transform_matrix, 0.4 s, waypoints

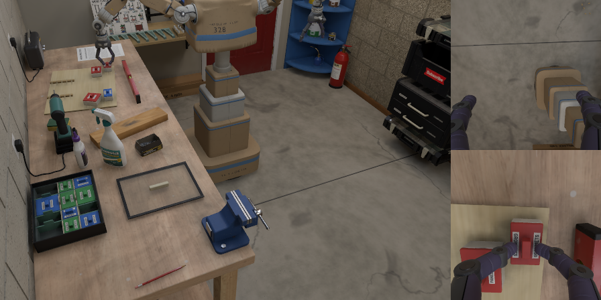R -104 -723 939, 1 1 -100, 16 99 1, 23, tips 0 -20 146, 0 19 147. L 440 356 1147, 0 0 -100, 0 -100 0, 126, tips 0 75 146, 0 -74 147. Base. Camera 2089 -929 1965, -70 33 -63, 40 91 2
right matrix: -0.988 0.157 0.006 -0.104 0.157 0.988 0.006 -0.723 -0.005 0.007 -1.000 0.939; gripper: 0.023; thumb: 0.000 -0.020 0.146; index: 0.000 0.019 0.147
left matrix: 1.000 0.000 -0.003 0.440 0.000 -1.000 0.000 0.356 -0.003 0.000 -1.000 1.147; gripper: 0.126; thumb: 0.000 0.075 0.146; index: 0.000 -0.074 0.147
base: 0.000 0.000 0.000

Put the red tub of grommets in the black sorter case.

right matrix: -0.988 0.157 0.006 -0.104 0.157 0.988 0.005 -0.724 -0.005 0.006 -1.000 0.939; gripper: 0.011; thumb: 0.000 -0.014 0.145; index: 0.000 0.009 0.145
left matrix: 1.000 -0.001 -0.002 0.440 -0.001 -1.000 0.000 0.356 -0.002 0.000 -1.000 1.147
